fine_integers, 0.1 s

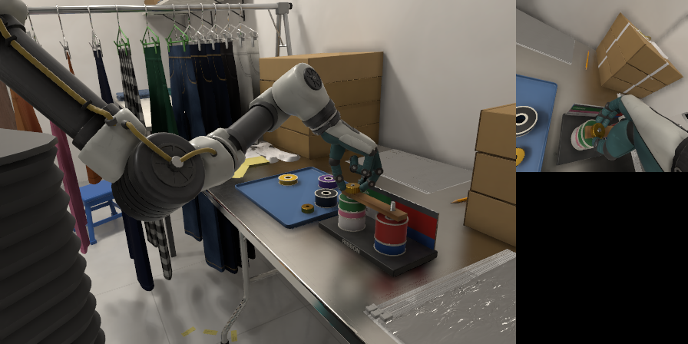R 476 -538 110, 1 0 -100, 44 -90 0, 24, tips 14 26 124, 24 65 125, 7 65 125, -10 42 59, -21 41 54. Base. Camera -191 -707 384, 81 47 -34, 48 -87 -6
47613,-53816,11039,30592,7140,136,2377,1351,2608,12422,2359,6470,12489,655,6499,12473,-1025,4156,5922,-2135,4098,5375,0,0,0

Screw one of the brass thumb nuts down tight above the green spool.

47699,-53714,11022,31243,3416,-20,877,1599,3297,12273,2271,6105,12394,648,6285,12398,-1020,4200,5831,-2133,4090,5274,17,1,0
